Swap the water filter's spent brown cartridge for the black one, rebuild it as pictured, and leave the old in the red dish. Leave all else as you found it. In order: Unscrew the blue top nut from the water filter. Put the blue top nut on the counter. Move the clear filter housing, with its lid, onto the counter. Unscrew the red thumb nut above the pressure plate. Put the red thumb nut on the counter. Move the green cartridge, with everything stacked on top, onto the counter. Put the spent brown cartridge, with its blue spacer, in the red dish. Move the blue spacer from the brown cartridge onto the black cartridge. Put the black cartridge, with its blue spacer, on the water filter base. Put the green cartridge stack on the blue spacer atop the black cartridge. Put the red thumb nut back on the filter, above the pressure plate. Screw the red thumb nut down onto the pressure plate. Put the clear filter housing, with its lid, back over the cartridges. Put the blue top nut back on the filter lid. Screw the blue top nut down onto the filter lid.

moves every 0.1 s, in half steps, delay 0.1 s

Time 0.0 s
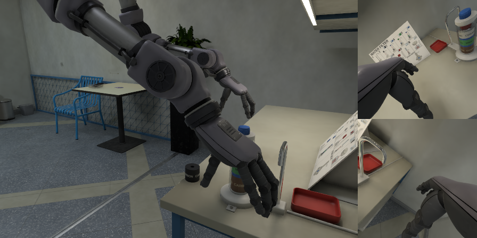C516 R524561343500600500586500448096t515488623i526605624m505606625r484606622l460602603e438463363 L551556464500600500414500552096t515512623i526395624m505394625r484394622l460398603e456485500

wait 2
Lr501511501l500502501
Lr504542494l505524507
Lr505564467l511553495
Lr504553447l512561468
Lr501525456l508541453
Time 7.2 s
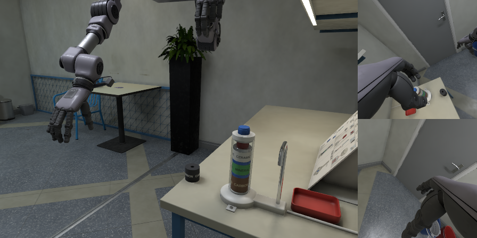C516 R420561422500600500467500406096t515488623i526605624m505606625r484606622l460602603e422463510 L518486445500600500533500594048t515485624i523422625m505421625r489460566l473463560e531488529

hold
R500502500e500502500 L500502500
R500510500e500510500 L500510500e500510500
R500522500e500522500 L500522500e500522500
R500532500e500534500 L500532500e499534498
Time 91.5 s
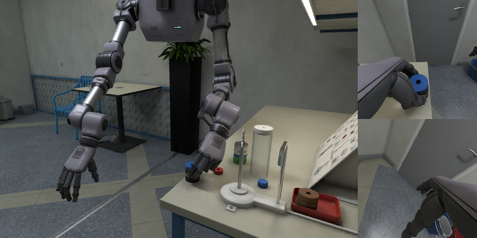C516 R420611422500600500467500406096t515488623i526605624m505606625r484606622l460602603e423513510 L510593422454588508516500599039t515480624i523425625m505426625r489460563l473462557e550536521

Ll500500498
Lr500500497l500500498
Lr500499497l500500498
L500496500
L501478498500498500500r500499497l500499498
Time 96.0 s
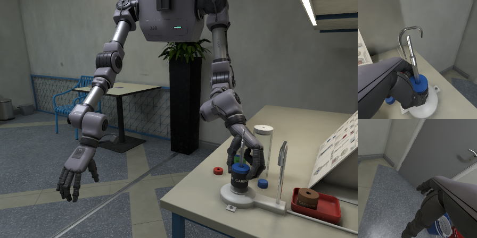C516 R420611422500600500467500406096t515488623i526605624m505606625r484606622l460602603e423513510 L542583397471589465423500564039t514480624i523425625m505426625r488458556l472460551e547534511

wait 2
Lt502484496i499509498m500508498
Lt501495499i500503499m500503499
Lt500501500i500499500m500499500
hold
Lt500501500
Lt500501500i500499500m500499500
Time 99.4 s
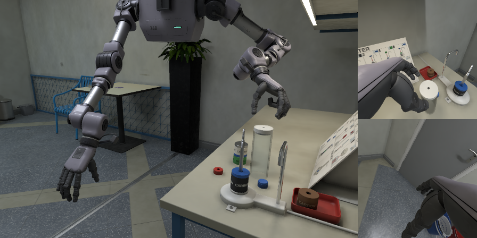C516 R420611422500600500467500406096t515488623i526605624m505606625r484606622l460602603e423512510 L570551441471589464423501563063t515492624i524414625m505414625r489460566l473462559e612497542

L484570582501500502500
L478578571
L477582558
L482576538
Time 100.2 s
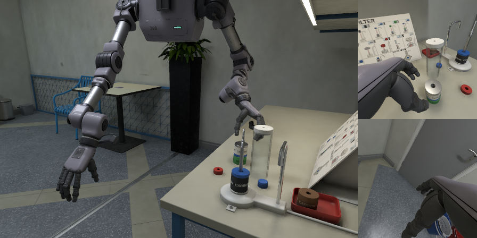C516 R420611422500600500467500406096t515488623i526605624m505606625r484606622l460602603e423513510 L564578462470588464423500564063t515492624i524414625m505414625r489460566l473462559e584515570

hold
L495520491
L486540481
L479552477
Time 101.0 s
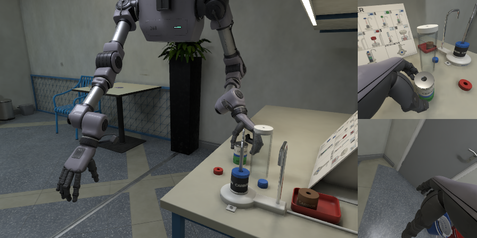C516 R420611422500600500467500406096t515488623i526605624m505606625r484606622l460602603e423513510 L559592455470588464423500564063t515492624i524414625m505414625r489460566l473462559e570526564

L490530486
L494518493
hold
hold
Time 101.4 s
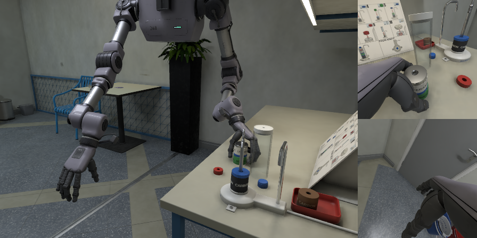C516 R420611422500600500467500406096t515488623i526605624m505606625r484606622l460602603e423513510 L557597453470588464423500564063t515492624i524414625m505414625r489460566l473462559e567528561

Lt500498500i500502500m500502500
Lt500495500i500505500m500505500
Lt500491500i499508500m500509500
Lt500489500i499510500m500511500
Lt500489500i499511500m500512500
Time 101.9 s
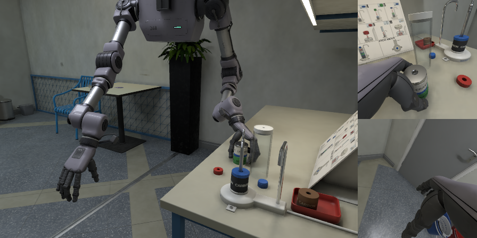C516 R420611422500600500467500406096t515488623i526605624m505606625r484606622l460602603e423513510 L557597453470588464423500564055t515488624i524419625m505418625r489460566l473462559e567528561

Lt500490500i499511500m500511500
Lt500503500i500505500m500499500
Lt501496499i500502499m500502499
Lt501486497i500504498m500505498r500500498l500500498
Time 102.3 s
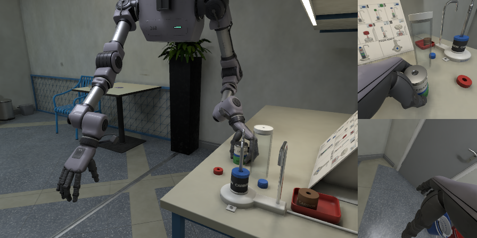C516 R420611422500600500467500406096t515488623i526605624m505606625r484606622l460602603e423513510 L557597453470588464423500564042t515484625i523428626m505426626r489460566l473462559e567528561

L500500500t502477495i499508498m500509497r500500497
Lt502478495i499509498m500510497l500500497
Lt502478495i499511498m500511497r500500497
Lr500500497l500500498
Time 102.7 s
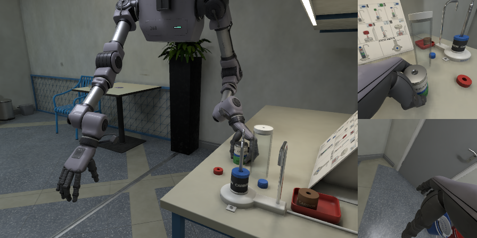C516 R420611422500600500467500406096t515488623i526605624m505606625r484606622l460602603e423513510 L557597453470588464423500564039t515481624i523427625m505426625r489460563l473462556e567528561

Ll500500498
Li499511498m500511497r500500497l500500498
L500496500
L500482500r500499497l500499498
L500462500
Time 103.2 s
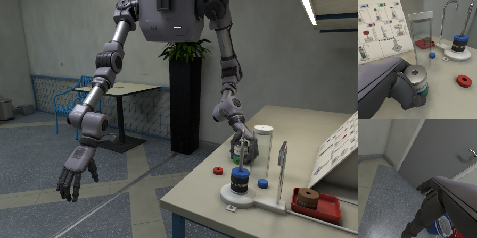C516 R420611422500600500467500406096t515488623i526605624m505606625r484606622l460602603e423513510 L557597453470588464423500563039t514481624i523428625m505426625r489460559l473462554e568528562

L498436499
L493414496r500499498l500499498
L487406491
L482400486
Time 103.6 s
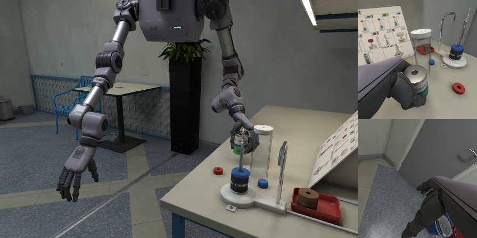C516 R420611422500600500467500406096t515488623i526605624m505606625r484606622l460602603e423513510 L556582453470588464423500563039t514481624i523428625m505426625r488458557l472461552e571526564

L474400482
L470404475
L465412464
L466418452
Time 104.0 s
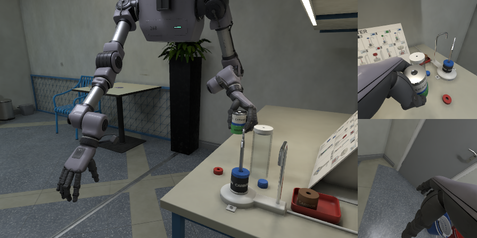C516 R420611422500600500467500406096t515488623i526605624m505606625r484606622l460602603e423513510 L550561448470588464423500563039t514481624i523428625m505426625r488458556l472460551e566529559

L467430436
L475440420
L485456411
L496468404
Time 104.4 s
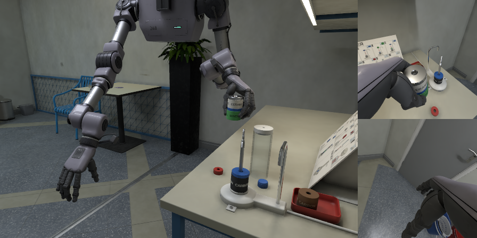C516 R419611422500600500467500406096t515488623i526605624m505606625r484606622l460602603e423513510 L544547433470588464423500564039t514481624i523428625m505426625r488458556l472460551e558535538

L501478400
L503484399
L503488408
L499492417
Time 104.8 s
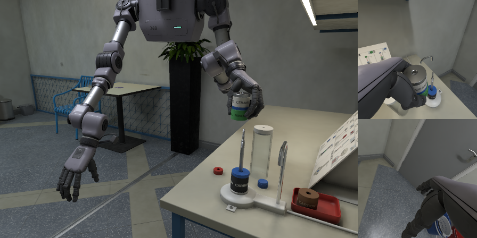C516 R420611422500600500467500406096t515488623i526605624m505606625r484606622l460602603e423513510 L544543412470588464423500564039t514481624i523428625m505426625r488458556l472460551e557534516

L494496429
L492498442
L493500467
hold
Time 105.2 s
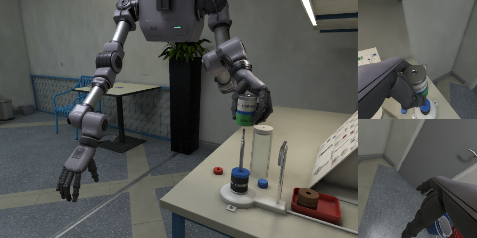C516 R419611422500600500467500406096t515488623i526605624m505606625r484606622l460602603e423513510 L543542397470588464423500564039t514481624i523428625m505426625r488458556l472460551e552532505

L501500502
hold
L500500500
L499508498501498498500
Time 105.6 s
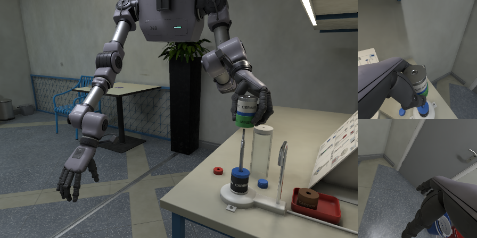C516 R420611422500600500467500406096t515488623i526605624m505606625r484606622l460602603e423513510 L542542397470588464423500564039t514481624i523428625m505426625r488458556l472460551e552532505

L498518499505498496500
L497524497
L499530498
L500546500t504478495r500499500l500499500
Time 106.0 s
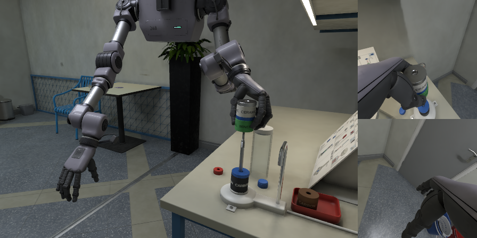C516 R419611422500600500467500406096t515488623i526605624m505606625r484606622l460602603e423513510 L542547397472590466422500563039t514481624i523428625m505426625r488458556l472460551e550532506

L501562502
L500572500
L500576500
L500572500
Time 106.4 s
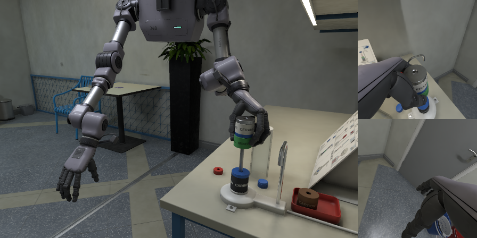C516 R420611422500600500467500406096t515488623i526605624m505606625r484606622l460602603e423513510 L542561397472590466422500563039t516481624i523428625m505426625r488457556l472460551e549534509

L500568500
L500556500
L500538500
L502518499t501478495
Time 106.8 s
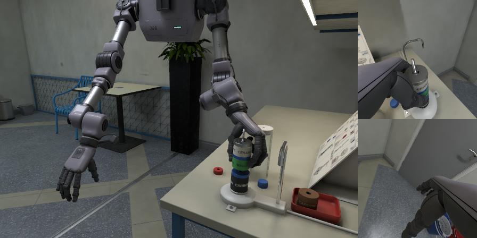C516 R420611422500600500467500406096t515488623i526605624m505606625r484606622l460602603e423513510 L542575397472590466422500563039t516481624i523428625m505426625r488457556l472460551e547534510

L500504500
hold
hold
L500500500t502483497i499508498m500508498
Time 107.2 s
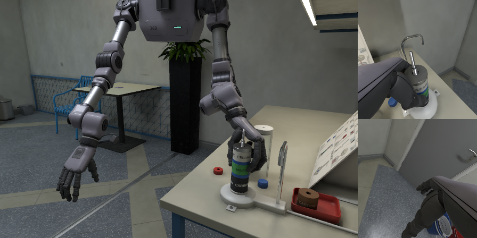C516 R420611422500600500467500406096t515488623i526605624m505606625r484606622l460602603e423513510 L542576397472590465422500563042t515483624i523427625m505425625r488457556l472460551e547534511

Lt501494499i500503499m500503499
Lt500501500i500499500m500499500
hold
Lt500501500i500499500m500499500
Li500499500m500499500
Lt500503500i500497500m500497500
Lt500506500i501492500m500494500r500501503l500501502
Lt500509500i501490500m500491500r500501505l501502505
Lt500507500i501491500r500501505l501503506
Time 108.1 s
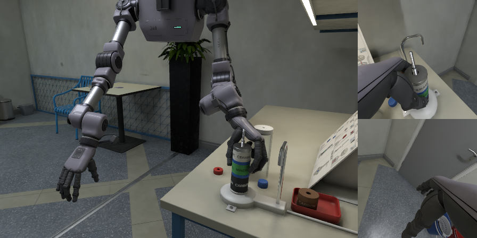C516 R420611422500600500467500406096t515488623i526605624m505606625r484606622l460602603e423513510 L542576397472590465422500563055t515489624i524419625m505419625r488458558l472461553e547534511

Lt500504500r500501506l500502506
Lm500498500r500501505
Lr500501504
Ll500500501
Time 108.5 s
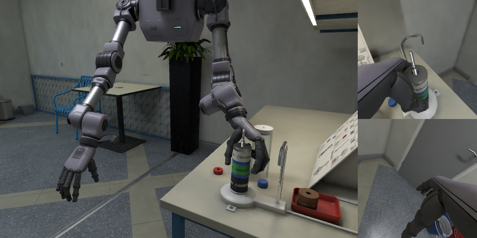C516 R420611422500600500467500406096t515488623i526605624m505606625r484606622l460602603e423513510 L542576397472590465422500563063t515493624i524414625m505414625r489459564l473463559e547534511

L502498501r500501501
L508482506
L514464513501504498500r500500501
L518452518503512497500
L521446521505520496500
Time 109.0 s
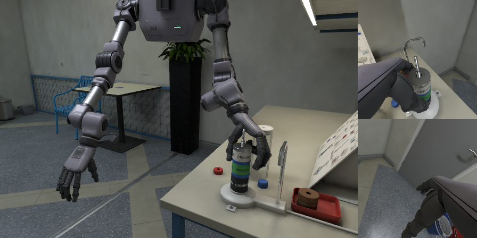C516 R420611422500600500467500406096t515488623i526605624m505606625r484606622l460602603e423513510 L544571399472590467424500565063t515493624i524414625m505414625r489460566l473463559e552534513

L527434528508530492500
L528428534509536489500t500498500i500502500m500502500
L522434540509540489500t500494500i500505500m500505500
L514446548509542487500
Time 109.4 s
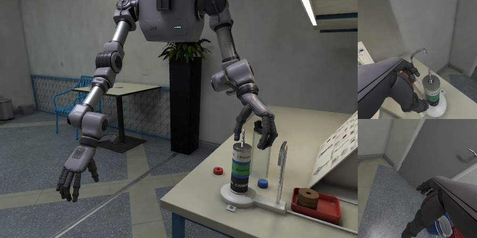C516 R420611422500600500467500406096t515488623i526605624m505606625r484606622l460602603e422512510 L549557406472593478440501580062t515492624i524415625m505415625r489460566l473463559e569530515

L498474551509540487500t500495500i500505500m500505500
L484506548507538488500t500496500i500505500m500505500
L467540547506546486500i500502500m500502500
L456566544507554481500t501490499i500505500m500505499r500500498l500500499
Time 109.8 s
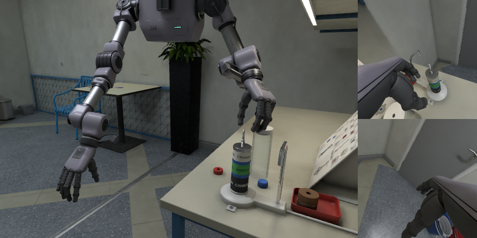C516 R420611422500600500467500406096t515488623i526605624m505606625r484606622l460602603e422512510 L548554417477597491467501594049t515486624i523421625m505421625r489460566l473463559e576529521

L452580536505556480500t500499500i500501500m500501500r500501500l500500501
L453582532501554481500t501494500i500504500m500504500r500500499l500499500
L455586533499550482500t500503501i500499500m500499501r500500501l500500501
L457586533497546482500
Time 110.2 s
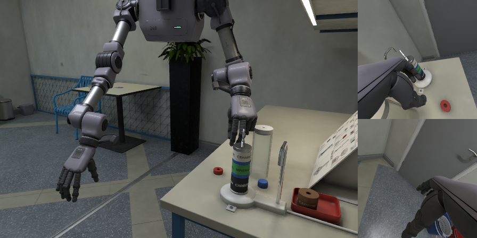C516 R420611422500600500467500406096t515488623i526605624m505606625r484606622l460602603e423513510 L538571425491600501508500600041t515481624i523424625m505424625r489460565l473462559e564534529

L467572532496536487500m500498500
L477554529498526492500t500502500
L489532520499514496500
hold
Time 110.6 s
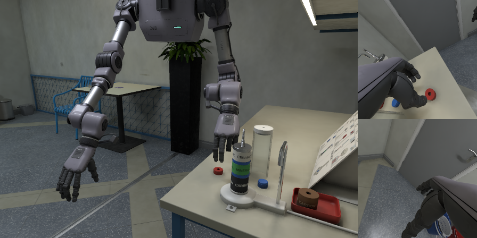C516 R420611422500600500467500406096t515488623i526605624m505606625r484606622l460602603e423513510 L532586432500600500532500595046t515483625i523423625m505423625r489460566l473463560e557536534

hold
hold
L500528500
L500554500502500499500
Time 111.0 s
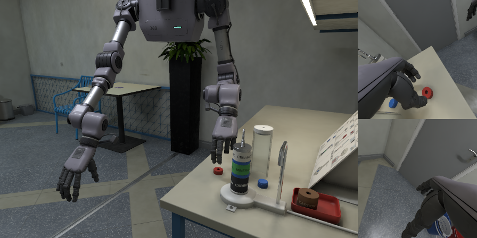C516 R420611422500600500467500406096t515488623i526605624m505606625r484606622l460602603e423513510 L532587432500600499533501594046t515484625i523423625m505423625r489460566l473463560e557536534

L500556500
L502548499
L502528501
L501508502
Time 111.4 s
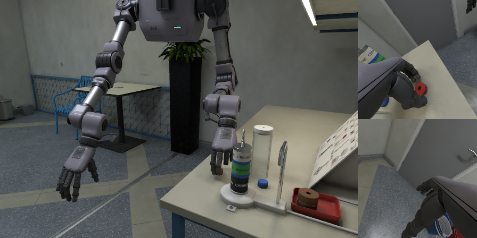C516 R420611422500600500467500406096t515488623i526605624m505606625r484606622l460602603e423513510 L532598432500600501533499594046t515484625i523423625m505423625r489460566l473463560e555536533

hold
Lt500497500i500502500m500502500
Lt500494500i500505500m500505500
Lt500491500i499508500m500508500
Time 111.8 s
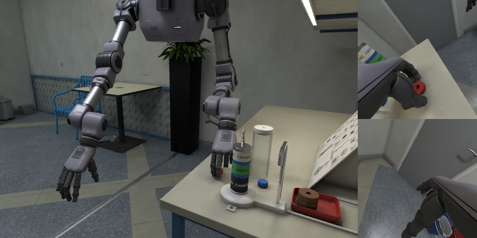C516 R420611422500600500467500406096t515488623i526605624m505606625r484606622l460602603e423513510 L532598432500600500533500594042t515482625i523425625m505424625r489460566l473463560e555536533

Lt500489500i499510500m500510500
Lt500488500i499511500m500511500
Lt500492500
Lt500494498i500502499m500501499r500500499l500500499
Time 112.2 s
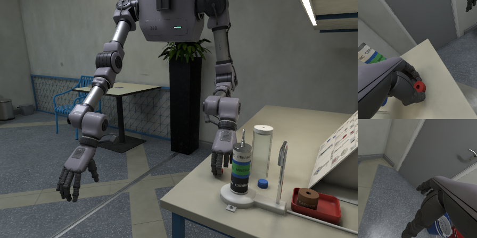C516 R420611422500600500467500406096t515488623i526605624m505606625r484606622l460602603e423513510 L532598432500600500533500594025t515474626i522434626m505434626r489460566l473463560e555536533

Lt501487495i500504498m500503497r500500497l500500497
Lt502482493i500506497m500505496
Lt502484495m500507497r500500497
Lt501484496i499510498m500510497r500500497l500500498
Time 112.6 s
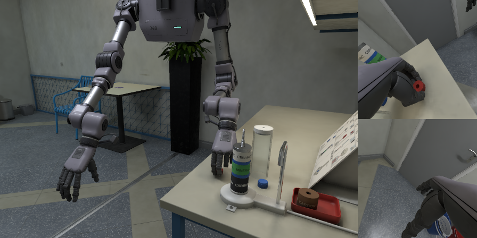C516 R420611422500600500467500406096t515488623i526605624m505606625r484606622l460602603e423513510 L532598432500600500533500594024t515471624i522433625m505432625r489460563l473463557e555536533

Lt501485496l500500498
Li499510498r500500497l500500498
L500496500m500508497r500500497l500500498
L499476498
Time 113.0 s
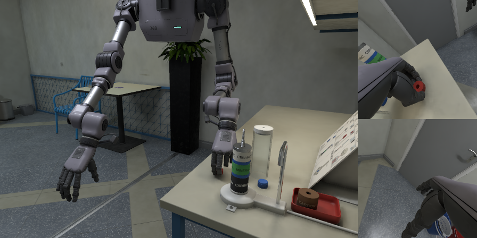C516 R420611422500600500467500406096t515488623i526605624m505606625r484606622l460602603e423513510 L532598432500600500533500594023t515472624i522434625m505433625r489460560l473463555e555536533

L501452496500496500500r500499497l500499498
L504424491500490500500
L504402486500484500500
L504392478500478500500r500499499l500499498
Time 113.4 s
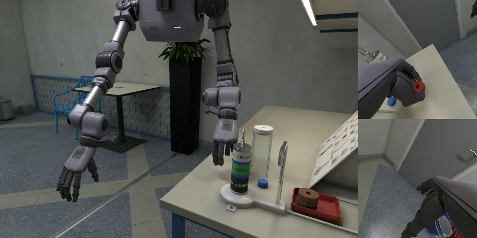C516 R420611422500600500467500406096t515488623i526605624m505606625r484606622l460602603e423513510 L533582430500600500526500597023t515472624i522434625m505433625r488459557l473462553e557536533

L506394471502476499500
L508394462502474499500
L512396453500472500500
L515404442500470500500
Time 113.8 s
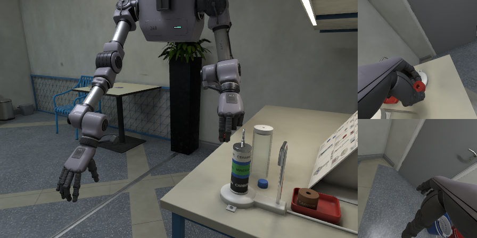C516 R420611422500600500467500406096t515488623i526605624m505606625r484606622l460602603e423513510 L534562424500600500509500600023t515472624i522434625m505433625r488458556l472461551e556536526

L518414431500472500500
L519434420501476498500
L521454413501478498500
L519474420500482500500
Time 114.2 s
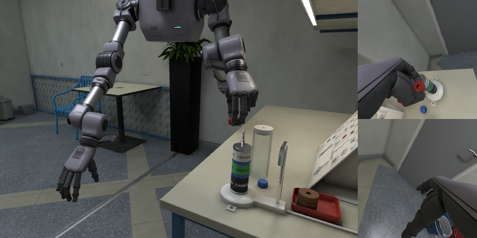C516 R420611422500600500467500406096t515488623i526605624m505606625r484606622l460602603e423513510 L539545406500600501487499599023t515472624i522434625m505433625r488458556l472461551e552531502

L517488435500488500500
L511498464
L503500487498498499500
hold
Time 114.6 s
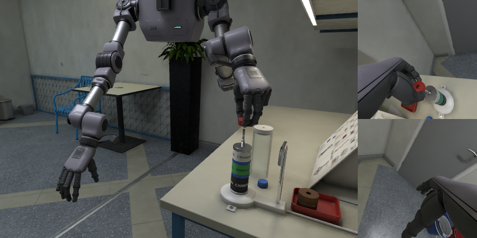C516 R420611422500600500467500406096t515488623i526605624m505606625r484606622l460602603e423513510 L541543397500600501482499598023t515472624i522434625m505433625r488458556l472461551e551527494

hold
L500510500
L499520498
L500526500500502500500
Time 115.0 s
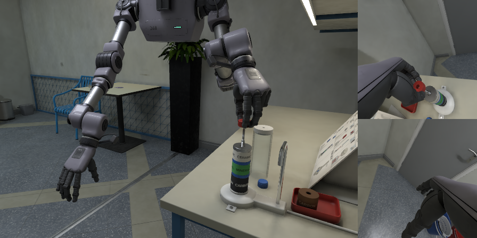C516 R420611422500600500467500406096t515488623i526605624m505606625r484606622l460602603e423513510 L541545397500600500482500598023t515472624i522434625m505433625r488458556l472461551e550528495

L500530500
L502536499
L500542500
L500540500
